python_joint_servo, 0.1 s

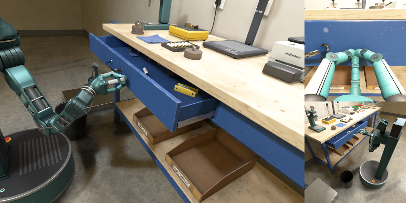R joints 59 30 108 110 -77 68, 510 -284 784, 100 0 9, 5 -86 -50, 0, tips 0 -8 153, 6 4 153, -7 4 153. Torso joints 198. Camera 195 -991 1138, 48 71 -51, 85 -52 9
arm.servo_j([1.038, 0.525, 1.891, 1.927, -1.350, 1.194])
arm.gripper.move(0.000)
arm.move_thumb(0.000, -0.008, 0.153)
arm.move_index(0.006, 0.004, 0.153)
arm.move_middle(-0.007, 0.004, 0.153)
torso.move(0.198)

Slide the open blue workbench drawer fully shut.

arm.servo_j([0.927, 0.591, 1.755, 1.867, -1.302, 1.102])
arm.move_thumb(0.000, -0.003, 0.151)
arm.move_index(0.001, 0.001, 0.150)
arm.move_middle(-0.002, 0.001, 0.150)
